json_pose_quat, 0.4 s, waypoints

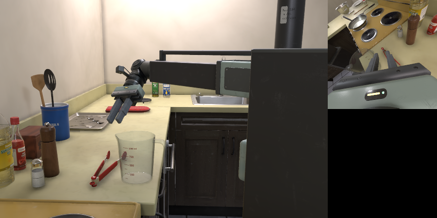R -105 731 180, -72 -34 -61, -32 94 -14, 26. Camera -654 -128 410, 66 73 -19, 74 -67 0
{"arm": {"position": [-0.105, 0.731, 0.180], "rotation": [0.423, 0.114, -0.889, 0.134], "gripper": 0.026}}

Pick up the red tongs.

{"arm": {"position": [-0.112, 0.734, 0.081], "rotation": [0.424, 0.225, -0.871, 0.105]}}
